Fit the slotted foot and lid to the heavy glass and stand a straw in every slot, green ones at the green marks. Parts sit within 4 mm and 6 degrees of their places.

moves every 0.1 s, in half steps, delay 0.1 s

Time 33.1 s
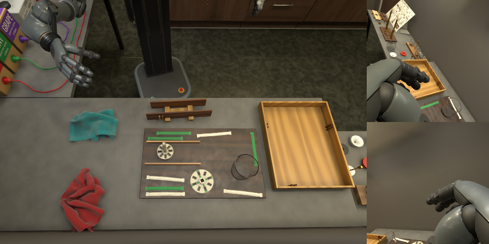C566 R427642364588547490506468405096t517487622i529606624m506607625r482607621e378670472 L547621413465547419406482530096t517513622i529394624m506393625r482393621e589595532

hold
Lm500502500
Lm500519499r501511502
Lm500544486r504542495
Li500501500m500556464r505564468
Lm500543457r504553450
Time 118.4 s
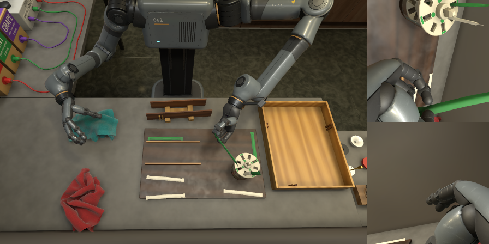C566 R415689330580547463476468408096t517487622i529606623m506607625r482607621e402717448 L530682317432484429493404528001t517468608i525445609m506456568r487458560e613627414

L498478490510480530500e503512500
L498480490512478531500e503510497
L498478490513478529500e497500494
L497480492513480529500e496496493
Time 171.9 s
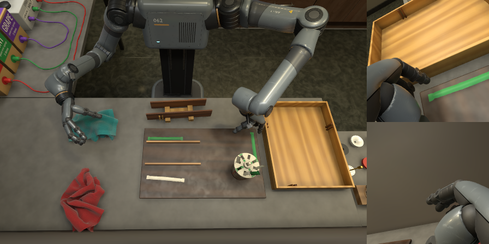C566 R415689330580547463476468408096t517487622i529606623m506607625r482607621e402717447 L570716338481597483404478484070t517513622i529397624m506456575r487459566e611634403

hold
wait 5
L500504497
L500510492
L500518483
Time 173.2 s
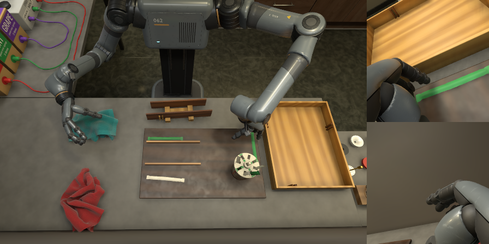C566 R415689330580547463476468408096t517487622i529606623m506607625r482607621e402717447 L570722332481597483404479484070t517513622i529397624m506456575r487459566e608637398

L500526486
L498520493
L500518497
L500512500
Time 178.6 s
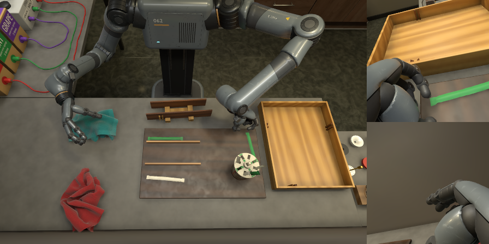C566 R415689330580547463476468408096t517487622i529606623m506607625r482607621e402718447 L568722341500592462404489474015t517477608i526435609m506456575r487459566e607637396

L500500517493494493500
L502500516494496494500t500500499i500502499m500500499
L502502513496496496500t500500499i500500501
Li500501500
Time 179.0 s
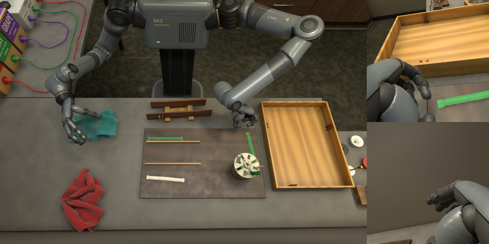C566 R415689330580547463476468408096t517487622i529606623m506607625r482607621e402718447 L568722345506590456405491470010t517473608i526436608m506456575r487459566e607637396

L500500503t501497499i500502499m500500498r500500498
Lt500501501i500500499m500500501r500500501
Lt500499501i500499501m500500501r500500501
Li500498501
hold
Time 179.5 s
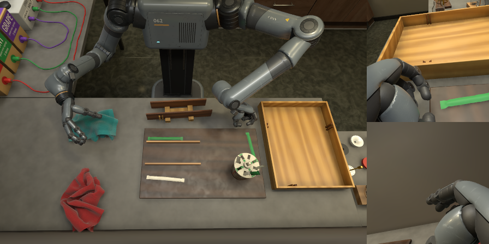C566 R415689330580547463476468408096t517487622i529606623m506607625r482607621e402718447 L568722346507589456405492469010t517472608i525437609m506456575r487460567e607638396

L504504496
L507508490
L514516483499502499500
L518522476499504499500
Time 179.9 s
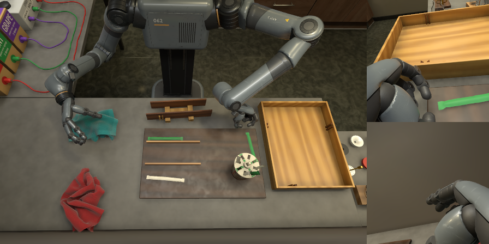C566 R415689330580547463476468408096t517487622i529606623m506607625r482607621e402718447 L569723344507589455405492469009t517472608i526436609m506456575r487459567e607638396

L524526470500504500500
L525528468500504500500
L521528473500504500500e494502492
L515528481e493504490
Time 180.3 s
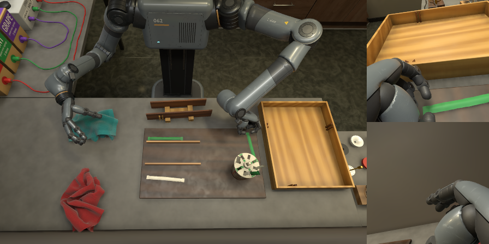C566 R415689330580547463476468408096t517487622i529606623m506607625r482607621e402718447 L574729338506589455404493472009t517472608i526436609m506456575r487459567e607640395

L507522490e494508492
L503518497e497510494
L501512499e499508496
L500508500
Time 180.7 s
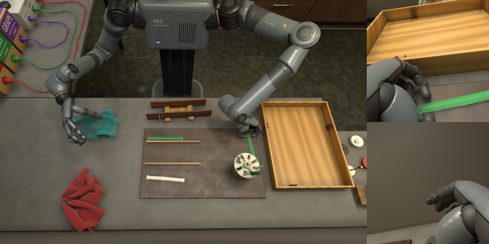C566 R415689330580547463476468408096t517487622i529606623m506607625r482607621e401718447 L576734336506589455404492472009t517471607i526436609m506456575r487459567e606641393

hold
hold
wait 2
L503502500t499496501i499505500
L503498500
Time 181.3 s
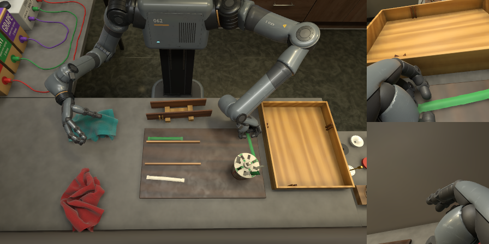C566 R415689330580546463476468408096t517487622i529606623m506607625r482607621e402718447 L575734336506589455404492473009t518471607i526436609m506456575r487459567e606642393

hold
Li500505500
Lt500498500i500505500
Lt500498500i500505500
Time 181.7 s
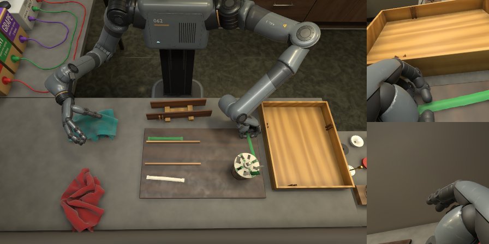C566 R415689330580546463476468408096t517487622i529606623m506607625r482607621e402718447 L576733336506589455404492473002t517468608i525442609m506456575r487459567e606642393

Lt500501500i500501500
Lt500499499i500502498m500500499r500500499
Lt501497498i500503497m500500497r500500497
Li500503498
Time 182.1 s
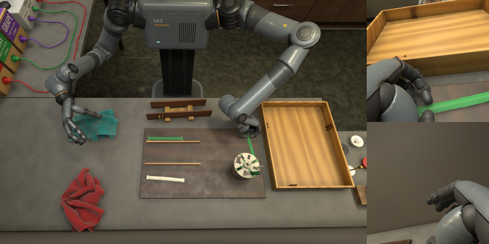C566 R415689330580547463476468408096t517487622i529606623m506607625r482607621e402718447 L576733336506589455404492472002t517468608i525444609m506456575r487459566e606642393

Lt501495499i500504499m500500497r500500497
Lt500496499i500503499m500500497r500500497
L500500500t500497499m500500497r500500497
L500498500m500500497
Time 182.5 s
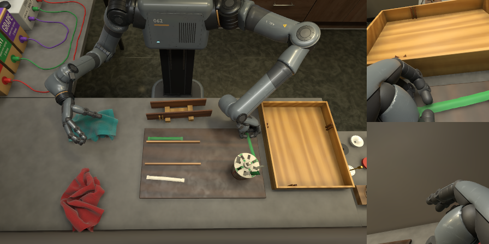C566 R415689330580546463476468408096t517487622i529606623m506607625r482607621e402718447 L576733336506589455404492472001t518468608i525444609m506456571r487459562e606642393

L500494500r500499499
L499486499499500501500
L499478496499498504500
L497468492500492508500
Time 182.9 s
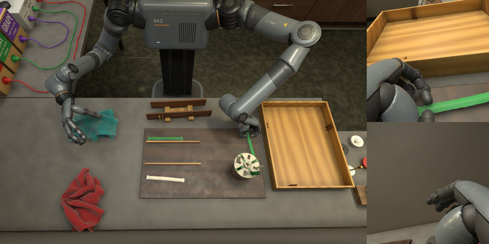C566 R415689330580547463476468408096t517487622i529606623m506607625r482607621e402718447 L575731336505589455404491472001t517468608i525444609m506456568r487459561e606641394

L496462487500488514500
L495458482499482521500
L494454477499478527500
L493452476498476528500
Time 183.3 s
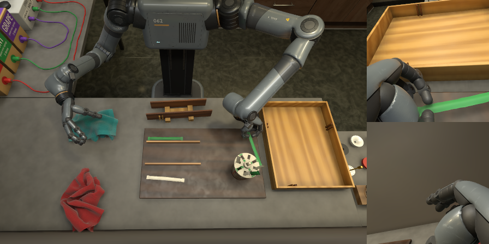C566 R415689330580546463476468408096t517487622i529606623m506607625r482607621e402718447 L574723333499589455410480462001t517468608i525444609m506456568r487458561e608638397

L493452479498474528500
L494452477496474527500
L494452477496474527500
L494454480495474528500
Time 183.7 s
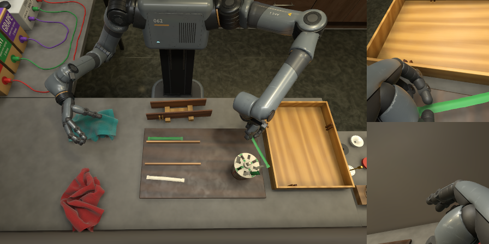C566 R415689330580546463476468408096t517487622i529606623m506607625r482607621e402718447 L572713328490587452424462447001t517468608i525444609m506456568r487458561e609636400

L494454483493474527500
L495456485493472527500
L497456486493472527500
L496458487492474526500
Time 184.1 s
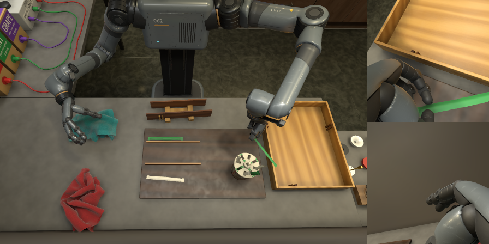C566 R415689330580546463476468408096t517487622i529606623m506607625r482607621e402718447 L571703324483582446446446435001t517468608i525444609m506456568r487458561e611634403

L497460489493472524500
L496460490493472524500
L496462490491472524500
L498464490491472524500
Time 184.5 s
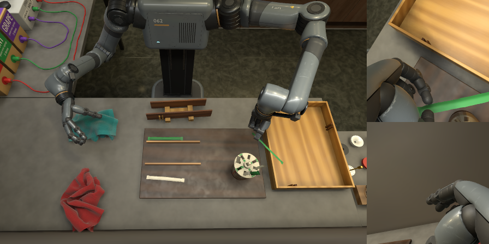C566 R415689330580546463476468408096t517487622i529606623m506607625r482607621e402718447 L570694321481576438471435430001t517468608i525444609m506456568r487458561e612633407

L498466493491472524500
L498466493491470524500e506488523
L497466494490470521500
L497466494490472521500
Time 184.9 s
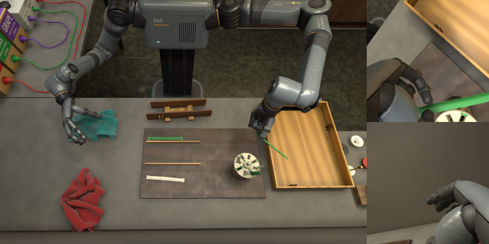C566 R415689330580547463476468408096t517487622i529606623m506607625r482607621e402718447 L570686319483568429499427431001t517468608i525444609m506456568r487458561e614631411

L499470496489472523500
L500472494489470523500
L501472496492470523500
L499474496492472523500
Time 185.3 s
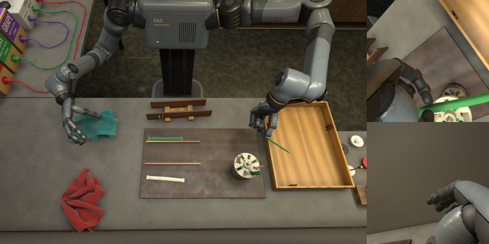C566 R415689330580547463476468408096t517487622i529606623m506607625r482607621e402717447 L569679318489560421525425439001t517468608i525444609m506456568r487458561e615630416

L499476496490472521500
L500476497489470523500
L501476499489470523500
L501478499490470521500
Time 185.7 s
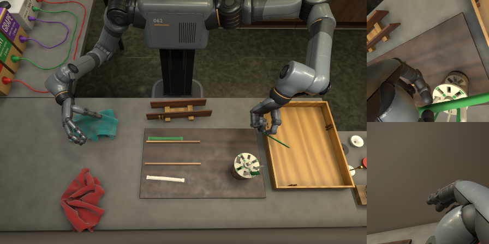C566 R415689330580546463476468408096t517487622i529606623m506607625r482607621e402717447 L570674317498554416550428453001t517468608i525444609m506456568r487458561e616630421

L501480496490472521500
L501482496489472523500
L501484496491472524500
L501484496491472524500
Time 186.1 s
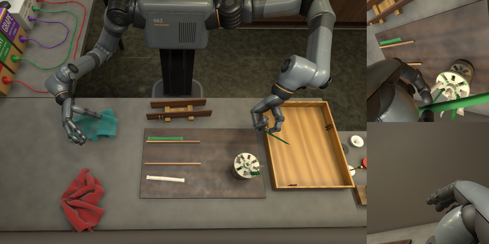C566 R415689330580547463476468408096t517487622i529606623m506607625r482607621e402717447 L570669316508548413570435471001t517468608i525444609m506456568r487458561e617629427

L503484494491472524500
L503486494492472523500
L503488494491472524500
L504490493491474524500
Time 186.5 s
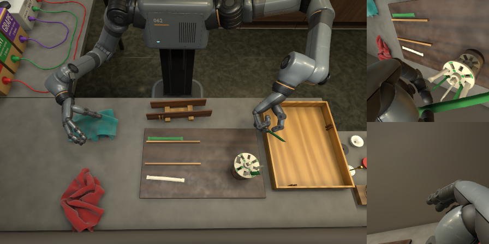C566 R415689330580547463476468408096t517487622i529606623m506607625r482607621e402717447 L571667315517545412583446488001t517468608i525444609m506456568r487458561e617628431

L504492493492474526500
L506492491491474527500
L506494491491474527500
L506498491491476527500
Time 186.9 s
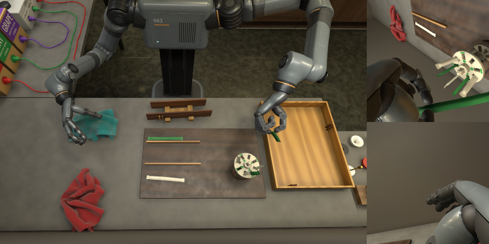C566 R415689330580547463476468408096t517487622i529606623m506607625r482607621e402717447 L572664313527544414593466511001t517468608i525444609m506456568r487458561e617628434

L505498489489478528500
L507500487488478530500
L505502486489480531500
L507504484489482531500
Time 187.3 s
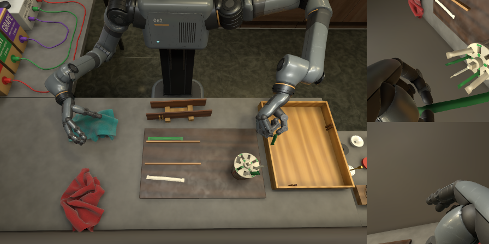C566 R415689330580547463476468408096t517487622i529606623m506607625r482607621e402717447 L574664311531544416595485527001t517468608i525444609m506456568r487458561e617628435

L507506482488484530500
L507510482488484530500
L508510480489486531500
L507510482488488530500
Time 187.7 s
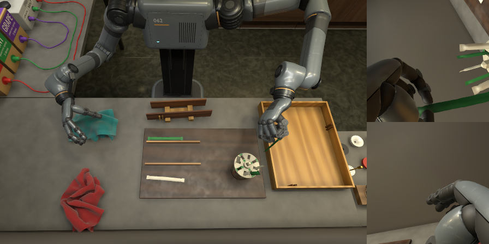C566 R415689330580547463476468408096t517487622i529606623m506607625r482607621e402717447 L575666307531545416590513541001t517468608i525444609m506456568r487458561e617629434

L505510483489492526500
L505508489493494518500
L504504493495498511500
L501502496
